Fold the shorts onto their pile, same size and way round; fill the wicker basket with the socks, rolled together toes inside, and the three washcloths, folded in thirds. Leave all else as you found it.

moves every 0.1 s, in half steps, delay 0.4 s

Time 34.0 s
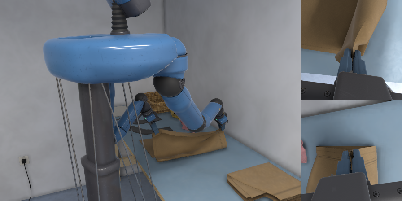C516 R605671643529583547548530418008e547621547 L500663619535593508534496406006e434648563

R508500475 L508500475 B505512500
R508498475 L508500475 B505512500
R509500473 L509498473 B505513500
R510500471 L509498473 B505514500
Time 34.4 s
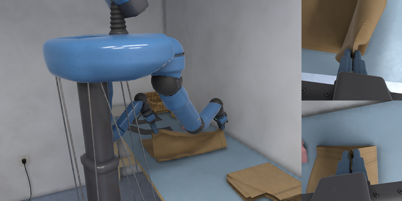C516 R605670644529583548548531418008e545624548 L500663619535593508534495406006e430648566

R512498472 L510500471 B505515500
R510500471 L510500471 B506515500
R511500469 L511500469 B506515500
R511500469 L511498469 B506515500
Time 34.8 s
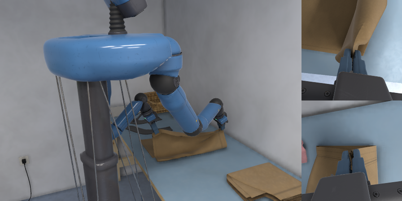C516 R605671643529583547548530418008e543627550 L500663619535593508534496406006e425648571

R511500469 L511498469 B506515500
R512498468 L510500467 B507515500
R512500468 L510500467 B507516500
R513498470 L511500469 B506516500
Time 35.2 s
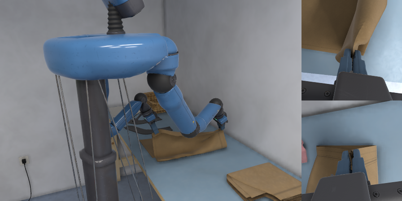C516 R604671644529583548548530418008e540630552 L500663619535593508534496406006e420647578

R511500469 L511500469 B506516500
R510500467 L510500467 B506516500
R512498468 L510498467 B507516500
R511500469 L512498468 B506515500
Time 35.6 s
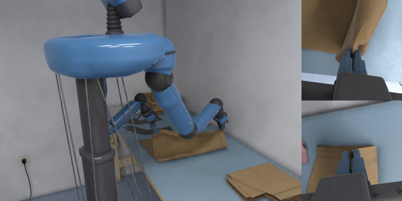C516 R605671644529583548548531418008e538633554 L500663619535593508534496406006e415647587

R512500468 L511500469 B506515500
R512500468 L511500469 B506515500
R510498471 L511498469 B506515500
R510500471 L510498471 B506515500
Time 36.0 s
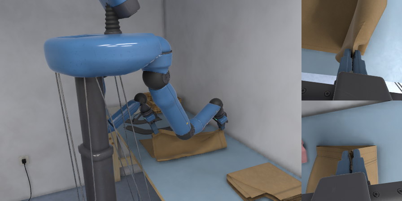C516 R604671644529583548548531418008e535635557 L500663619535593508534496406006e412647597

R510500471 L510498471 B506514500
R510500471 L510500471 B506513500
R511500474 L509500473 B505513500
R510500476 L508500475 B505513500
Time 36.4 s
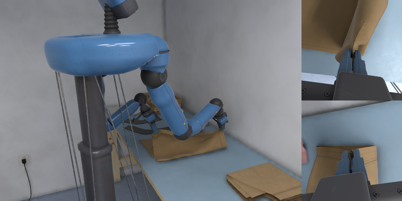C516 R604671644529583548548531418008e532637560 L500663619535593508534496406006e410647606

R508498475 L508498475 B505512500
R507498476 L509498477 B504511500
R508500479 L508498479 B504511500
R508500479 L507500481 B504510500
